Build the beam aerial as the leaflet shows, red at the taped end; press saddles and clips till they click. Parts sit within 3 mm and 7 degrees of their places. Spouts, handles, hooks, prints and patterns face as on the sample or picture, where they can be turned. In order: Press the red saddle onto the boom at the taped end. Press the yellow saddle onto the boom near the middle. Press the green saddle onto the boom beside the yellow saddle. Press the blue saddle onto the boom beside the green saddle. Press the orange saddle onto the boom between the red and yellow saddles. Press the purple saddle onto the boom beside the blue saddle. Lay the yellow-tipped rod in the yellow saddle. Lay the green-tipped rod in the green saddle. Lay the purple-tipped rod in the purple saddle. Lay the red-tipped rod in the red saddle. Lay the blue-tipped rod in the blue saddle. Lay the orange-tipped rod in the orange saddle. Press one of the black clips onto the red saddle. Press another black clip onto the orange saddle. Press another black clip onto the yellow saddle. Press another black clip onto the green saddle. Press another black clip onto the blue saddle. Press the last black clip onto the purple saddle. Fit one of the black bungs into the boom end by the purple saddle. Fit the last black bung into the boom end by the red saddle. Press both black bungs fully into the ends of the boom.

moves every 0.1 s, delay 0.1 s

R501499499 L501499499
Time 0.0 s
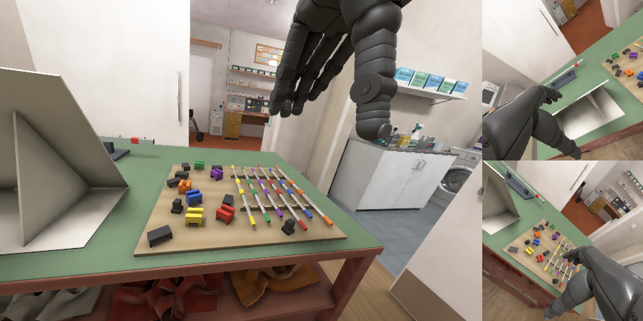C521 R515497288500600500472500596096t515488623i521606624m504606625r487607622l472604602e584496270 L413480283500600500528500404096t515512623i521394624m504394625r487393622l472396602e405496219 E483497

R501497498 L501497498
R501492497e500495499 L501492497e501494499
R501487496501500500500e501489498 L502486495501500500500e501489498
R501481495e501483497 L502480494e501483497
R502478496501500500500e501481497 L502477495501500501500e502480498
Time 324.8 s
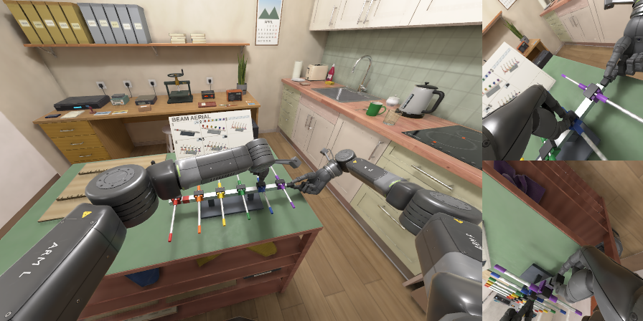C538 R555619368402500479500600500006t514532624i516561626m507545563r490543556l478541551e607574301 L519607361500600500485500401000t514463624i518452625m506456568r490459561l478460555e444558300 E488536

R496498499 L499506499t501492497i501503498
R496499499 L499507499t502486495i502509495m500499499r500499499l501500499
R496499499 L499508499t502483494i502513494m500500497r500499498l501499498
R496500499 Lm500500497r500499497
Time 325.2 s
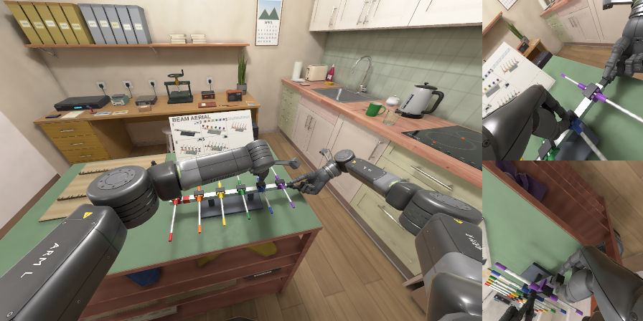C538 R554618369402500479500600500006t514532624i516561626m507545563r490543556l478541551e607574302 L519607362500600501485501401000t515462623i519452625m506456568r490459560l479460555e444558301 E488536

R495499499 Lt503483494m500500497l500499498
R494499499t503516495i502483494 Lm500499498r500499498l500500498
Lt504483494i503513494m500499498r499499498l500500498
Lt504482494
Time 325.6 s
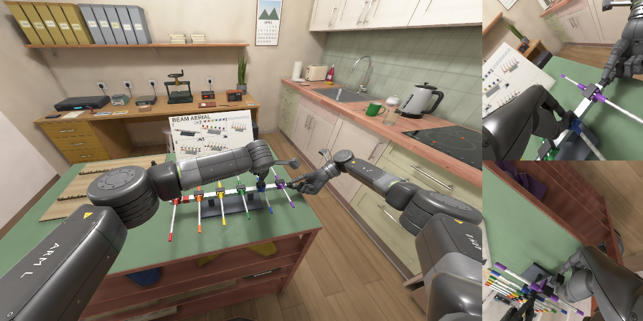C538 R553619369402500479500600500006t515532624i516561626m507545563r490543556l478541551e607574301 L519607362500600501485501401000t513461623i517452624m506455564r490458557l478459552e443558301 E488536

Li503514494
hold
Lt504482494
R496499499t503522492i503478491
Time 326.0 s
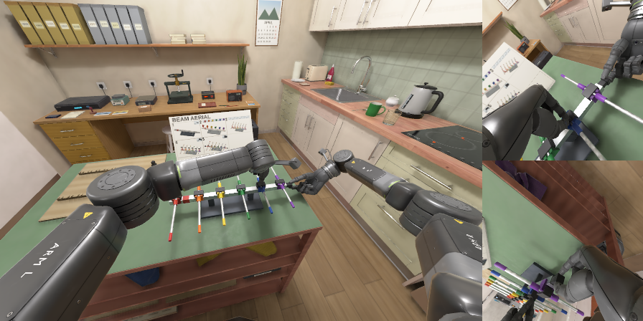C538 R553618369402500479500600500006t515532624i516561626m507545563r490543556l478541551e607574302 L519607362500600500485500401000t513460623i517452625m506455563r490457556l478459551e443558301 E488536

R494499499t504527489i505474488 Li503515493
R493499500t504528489i505473488
R492499500
R492499500i505473488
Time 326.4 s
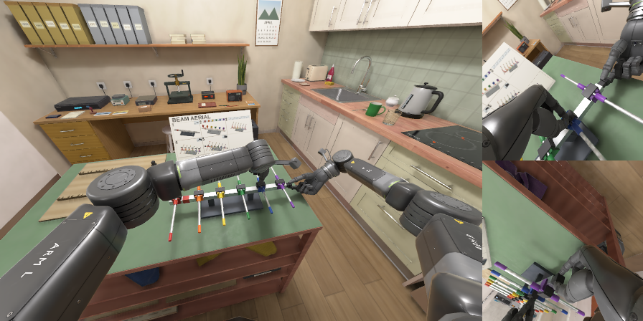C538 R552618369402500479500600500006t515532624i516561625m507545563r490543556l478541551e606574302 L519607362500600500485500401000t512460624i517452625m506455563r490457556l478459551e443558301 E488536

R491499499
R491499499
hold
hold
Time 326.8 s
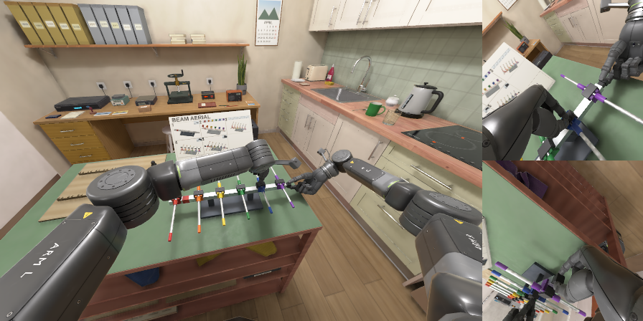C538 R551618369402500479500600500006t515532624i516561625m507545563r490543556l478541551e606574302 L519607362500600500485500401000t512460624i517452625m506455563r490457556l478459551e443558301 E488536

R495499499
R497499499t503521493i503479492
R498499500t501507498i501493498
Rt500499500i500501500
Rt500499500
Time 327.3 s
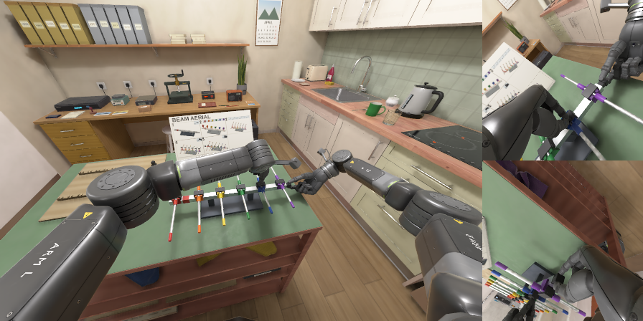C538 R552618369402500479500600500008t515531624i516562626m507545563r490543556l478541551e606574302 L519607362500600500485500401000t512460624i517452625m506455563r490457556l478459551e443558301 E488536

Rt500498500i500501500
Rt500498500i500502500
Rt500495500i500505500m500500502r500499501l500499501
R499499500t500495500i499507499m500499506r500499502l501498503
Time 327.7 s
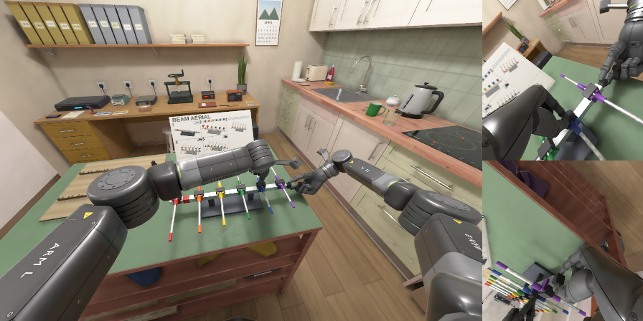C538 R551618369402500479500600500011t515529624i516564626m507545563r490543556l478541551e606574302 L519607362500600500485500401000t512460624i517452625m506455563r490457556l478459551e444558301 E488536

R500499500i499504500m500498507r500498506l501498505
Rm499499507r500499504
R501500501m499500505r500499506
Rm500500502r500499505l500500502
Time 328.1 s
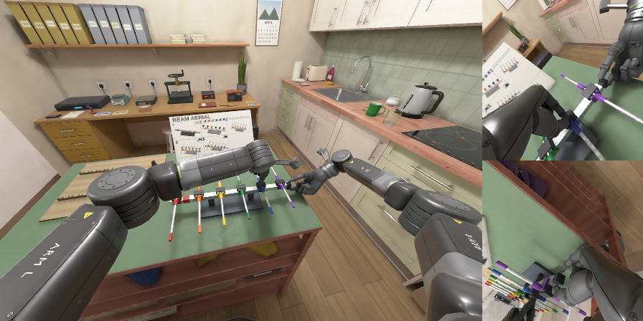C538 R552618369402500479500600500017t515524624i515570626m506543571r490541561l479539556e606574302 L519607362500600500485500401000t512460624i517452625m506455563r490457556l478459551e444558301 E488536

Rm500500502r500499503
Rr500500502l500500502
hold
Rl501500502
hold
R500499501
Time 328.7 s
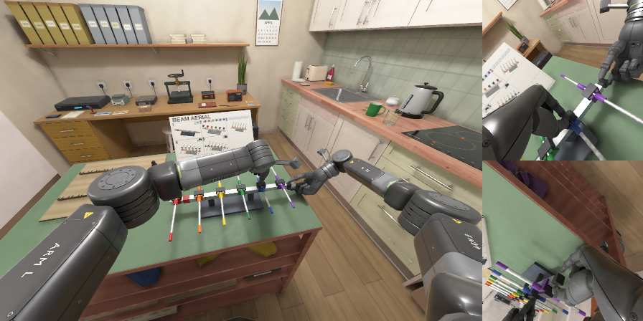C538 R552618369402500479500600500017t515524624i515570626m506543574r490540566l479539559e606574302 L519607362500600500485500401000t512460624i517452625m506455563r490457556l478459551e444558301 E488536

R502499501 L498507500t504485495i502513495
R505499501 L498504499t504494498i501503498m500501504r500500503l500501501
R508499502 L498500499t503504500i499492500m500500506r501503505l501502506
R513498503 L498495499t503507501i499489501m500502508r500502505l501502507
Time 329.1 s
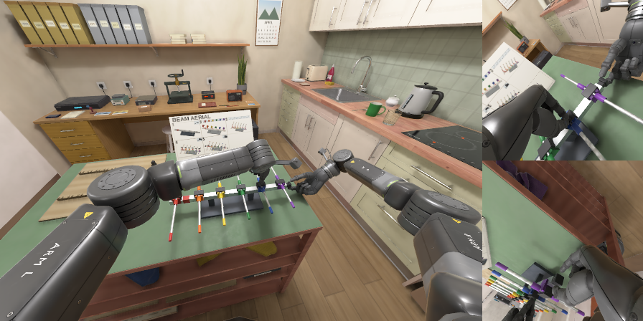C538 R554618369402500479500600500017t515524624i515570626m506543574r490540566l479539559e606574302 L519607361500600500485500401000t513461624i517450624m506456567r490458559l478460553e444558301 E488536

R513493502t500497500i500502499 L497489499t502504501m500501507
R510485500 L496483498t500508501i498489501m500500505r500500502l500500503
R506482499503500498500t500498500 L489479495t500511500i499489500r500500502
R504483499507500495500i499501500 L478477493r500500502e478486499
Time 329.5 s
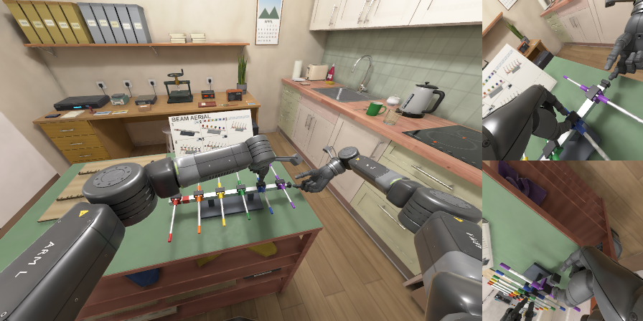C538 R558614370402501479501600501020t515522624i516571625m506543574r490540566l479539559e607572301 L518602360500600500485500401009t515470625i515436626m506456574r490460563l479461559e442555300 E488536

R502486499512499492500 L467477492r500500502
R501487499515499490500 L461480491r500500502
R500489499517498489500 L463485491
R501489499517498488500 L470489492
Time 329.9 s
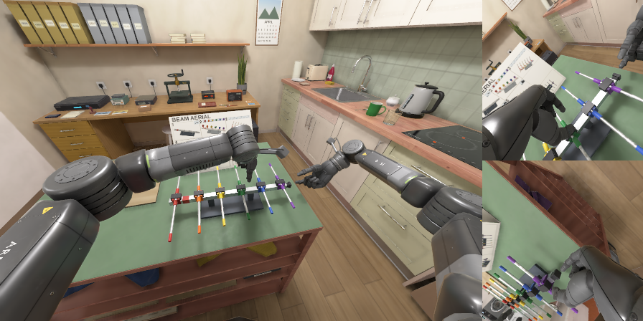C538 R559610370404520479515596523021t515522624i515572625m506543574r490540566l479539559e613567296 L503594357500600500485500401017t515476624i515431626m506456574r490460566l479461559e428551299 E488536

R501488499517497488500 L479493494
R501488499517496488500 L486496496
R500488499517495489500 L491497497
R500488499517494488500 L494498498
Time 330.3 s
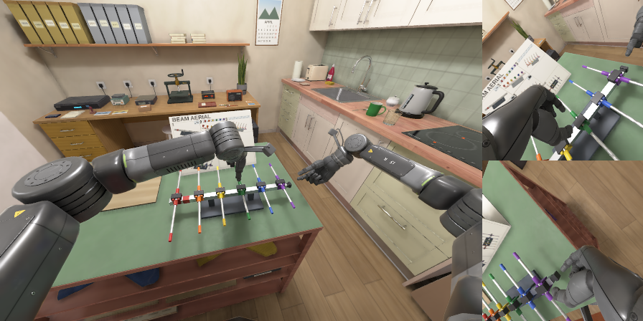C538 R560607370410539481527585546021t515522624i515572625m506543574r490540566l479539559e618563292 L498593356500600500485500401017t515476624i515431626m506456574r490460566l479461559e422551298 E488536

R500489499516493488500
R499489499516493488500
R499488499516492488500
R499488498515492488500
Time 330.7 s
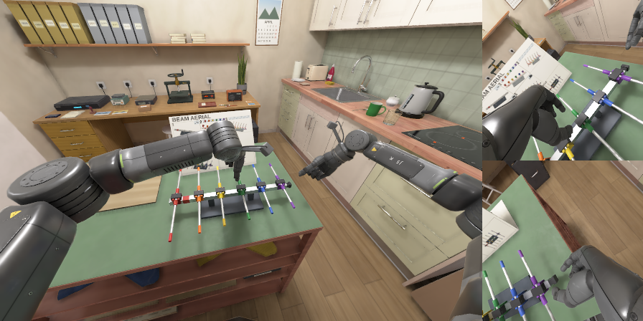C538 R561604371418555482533570563021t515522624i515572625m506543574r490540566l479539559e621561289 L497593356500600500485500401017t515476624i515431626m506456574r490460566l479461559e421551297 E488536

R500488498515491488500
R500489499514491488500
R499489499514490488500
R498489499513489488500
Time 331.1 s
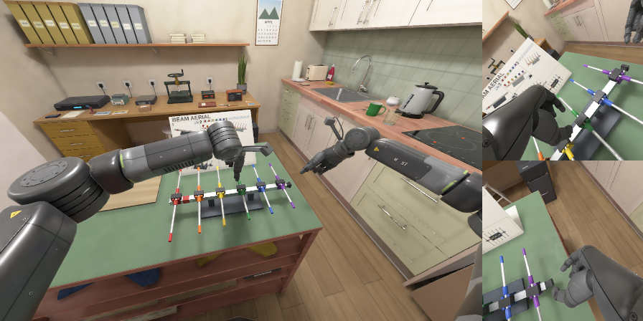C538 R561600371431571485534550580021t515522624i515572625m506543574r490540566l479539559e622559287 L497593356500600500485500401017t515476624i515431626m506456574r490460566l479461559e421551298 E488536

R499489498513489487500
R499489499512488487500
R498489498511488487500
R498489499510487488500
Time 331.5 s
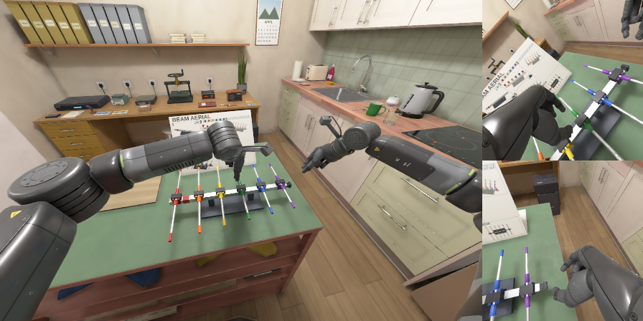C538 R562597371449585489526528593021t515522624i515572625m506543574r490540566l479539559e623557286 L497593356500600500485500401017t515476624i515431626m506456574r490460566l479461559e421551298 E488536

R498489499510487487500
R498490499510487487500
R498490498509486487500
R498489498509486487500
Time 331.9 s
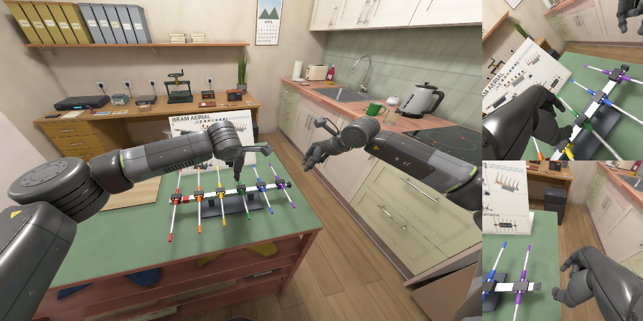C538 R562594371464593492513513598021t515522624i515572625m506543574r490540566l479539559e622557287 L497593356500600500485500401017t515476624i515431626m506456574r490460566l479461559e421551298 E488536

R498489499508486486500e500494501
R498490498507486486500
R498490499505486486500
R498491498505486487500
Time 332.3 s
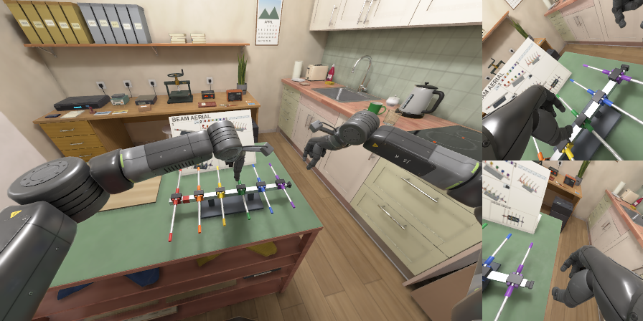C538 R562590371486599497493502600021t515522624i515572625m506543574r490540566l479539559e622554288 L497592356500600500485500401017t515476624i515431626m506456574r490460566l479461559e421551298 E488536

R498491499504487488500
R498493498503490491500
R498494499502493493500
R499496499501496495500
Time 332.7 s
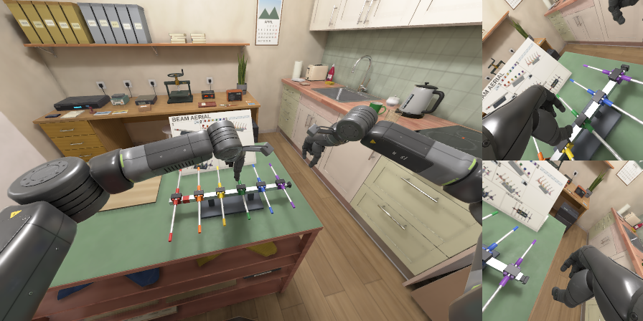C538 R563588371498600500480500598021t515522624i515572625m506543574r490540566l479539559e621554289 L497592356500600500485500401017t515476624i515431626m506456574r490460566l479461559e421551298 E488536

R500497499501497497500
hold
hold
hold
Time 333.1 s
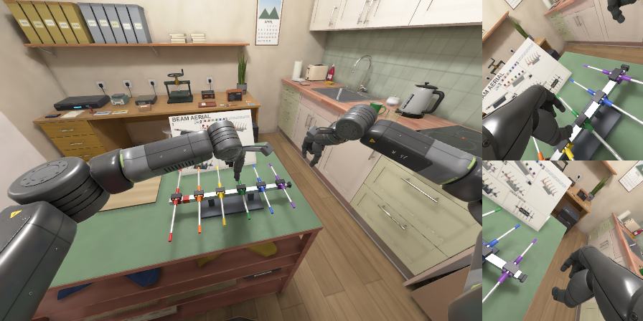C538 R563587371500600500479500598021t515522624i515572625m506543574r490540566l479539559e621554290 L497592356500600500485500401017t515476624i515431626m506456574r490460566l479461559e421551298 E488536

hold
R499498498
R498498497
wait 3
B501502503
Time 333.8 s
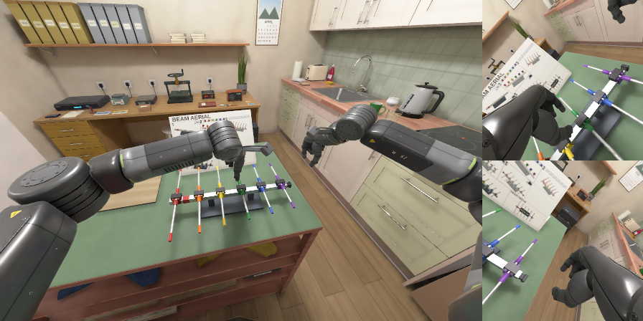C538 R563587371500600500479500598021t515522624i515572625m506543574r490540566l479539559e621554290 L497592356500600500485500401017t515476624i515431626m506456574r490460566l479461559e421551298 E488536

B504509512
B507519525
B511529538
B515538550
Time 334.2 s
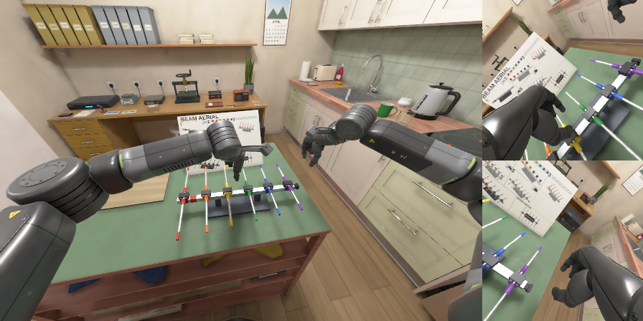C538 R561587371499600500479499598021t515522624i515572625m506543574r490540566l479539559e622554288 L496592356499600500485500401017t515476624i515431626m506456574r490460566l479461559e422551299 E488536

B517545559
B519551568
B520555573
B520558577
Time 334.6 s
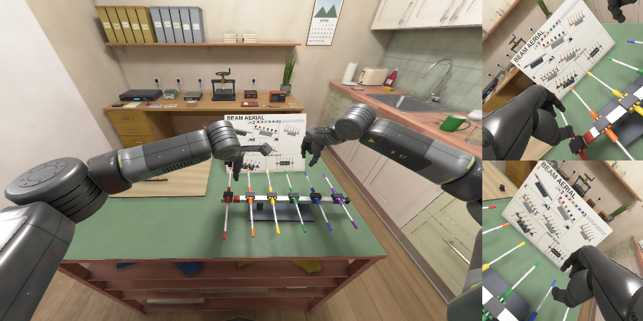C538 R562587370500600500479500598021t515522624i515572625m506543574r490540566l479539559e625553285 L497593356500600500485500401017t515476624i515431626m506456574r490460566l479461559e426551298 E488536

B520559577
B520558577
B520555573
B518550566
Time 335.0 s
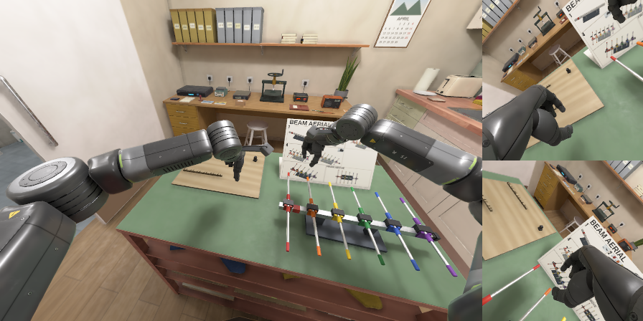C538 R563587370500600500478500598021t515522624i515572625m506543574r490540566l479539559e622553289 L497592356500600500485500401017t515476624i515431626m506456574r490460566l479461559e422551297 E488536

R502499498500500500500 B516544558
B513536548
B510527537
B507518524
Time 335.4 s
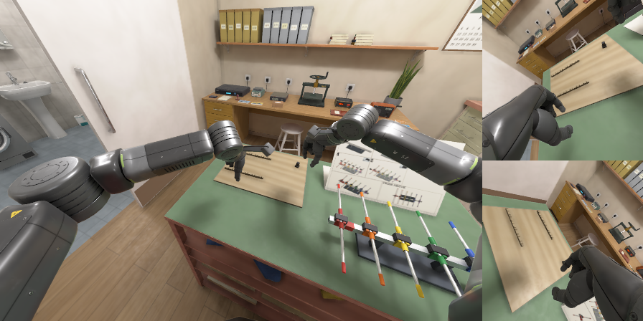C538 R563587370500600500479500598021t515522624i515572625m506543574r490540566l479539559e622553289 L498592356500600500485500401017t515476624i515431626m506456574r490460566l479461559e423551297 E488536

B504508511
hold
hold
hold
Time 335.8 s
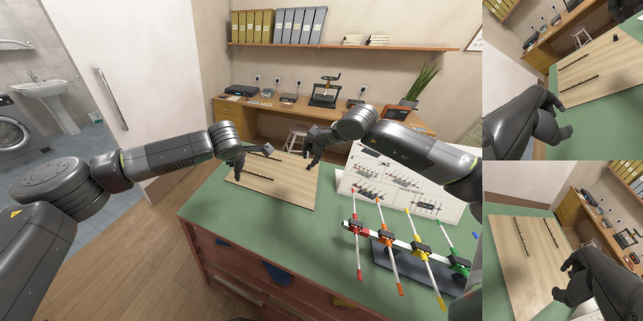C538 R563587370500600500479500598021t515522624i515572625m506543574r490540566l479539559e621553289 L498592356500600500485500401017t515476624i515431626m506456574r490460566l479461559e422551298 E488536

hold
hold
hold
hold
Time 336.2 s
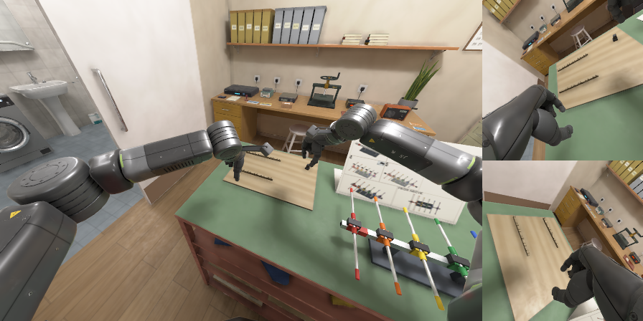C538 R562587370500600500478500598021t515522624i515572625m506543574r490540566l479539559e621554290 L497593356500600500485500401017t515476624i515431626m506456574r490460566l479461559e422551297 E488536

hold
R503501503500503500500t500502500i500499500 L500491499t500502500i500498500
R505503509500506500500t500503500i500498500 L499483499500499499500t500503500i500497500
R509507516500510500500t501512498i502489498m500500498r500500498l500500499 L498479499501497496500
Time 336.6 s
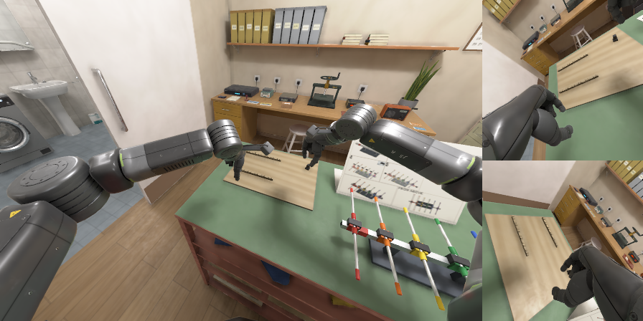C538 R564588372500600500482500598019t515523624i515571625m506543574r490540566l479539559e620554291 L497590356500600500485500401019t515477624i515429626m506456574r490460566l479461559e421550298 E488536

R512510522500514500500t500501500i500500501m500500501r500499500l500500501 L497481499501494492500
R516513528500518500500t501508498i501492498m500501500r500500499l500500499 L496485498500491488500
R518514531500520500500t499495501i499503501m500501502r500500501l500500501 L496488498500488485500
R520515532501521499500 L496490498499487484500
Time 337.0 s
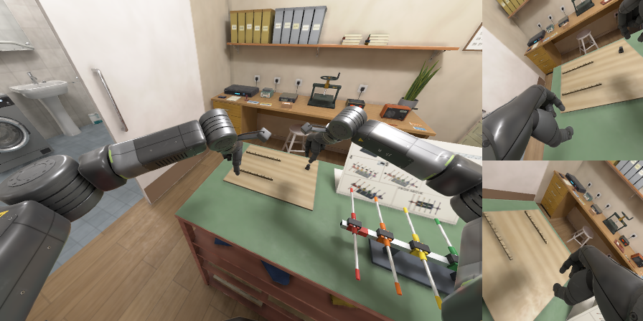C538 R571594385499600499508501600012t515528624i516566625m506544574r490540566l479539559e616555296 L497583356517599502499502400021t515478624i515428626m506456574r490460566l479461559e418550296 E488536

R520515532501521499500m500500501 L497490499499487484500
R520515532501521499500 L497489499498487483500
R520516532500521500500 L496490499498488483500e490509496
R519519531500521500500 L495490499497488483500e488507495
